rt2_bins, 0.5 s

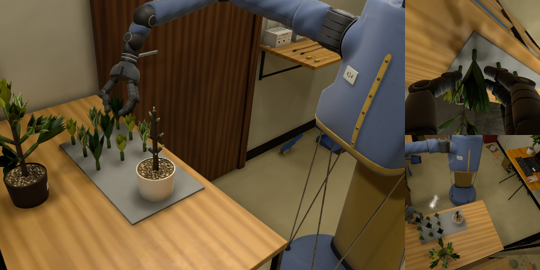R 838 -447 91, 39 45 -80, -75 66 0, 43, tips 0 -33 176, 15 33 178, -15 33 178. Base. Camera 1019 827 772, -33 -78 -53, -93 36 4

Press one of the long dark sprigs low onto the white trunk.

0 128 128 128 128 128 128 201 128 131 128 128 124 128 128 124 128 128 128 128
